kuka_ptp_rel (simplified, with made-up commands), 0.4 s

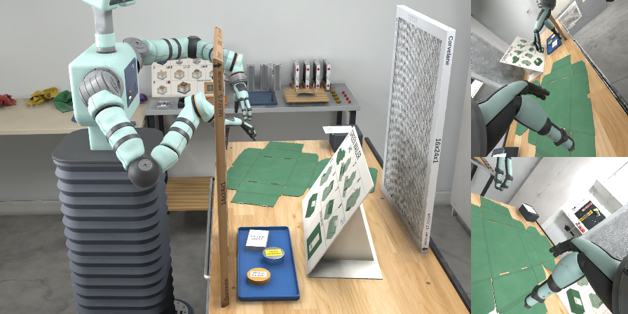R joints 29 44 -28 130 56 -94 67, 444 -149 1121, 25 9 -97, 91 32 26, 81, tips 13 -10 103, 18 89 104, 3 90 105. L joints 64 64 -62 110 106 -61 8, 446 132 1124, 0 0 -100, -43 90 0, 81, tips 13 10 103, 18 -89 104, 3 -90 105. Torso joints 402. Base. Camera 505 -1937 1821, -4 92 -39, 100 3 -2

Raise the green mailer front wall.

R: PTP_REL {A1 -0.01, A2 0.00, A3 -0.01, A4 0.08, A5 -0.01, A6 -0.08, A7 0.07}
L: PTP_REL {A1 -0.02, A2 0.07, A3 0.01, A4 0.10, A5 -0.02, A6 0.03, A7 0.03}
SET_base({forward 10.9, left -41.9, turn_left 2.93})
